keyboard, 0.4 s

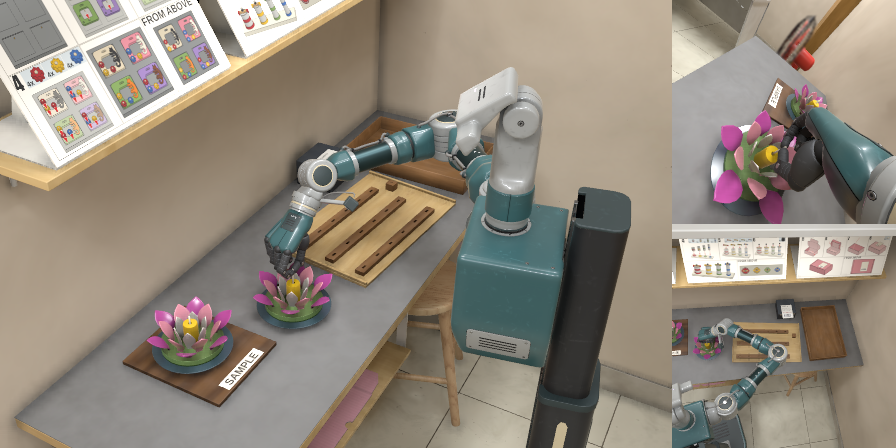R -99 1038 1346, -7 99 -8, -55 -11 -83, 0, tips 18 37 106, 20 51 107, 6 45 64, -10 42 58, -22 41 53. Base. Camera 1125, 0 56 83, 100 0 0

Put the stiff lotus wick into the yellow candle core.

> f16
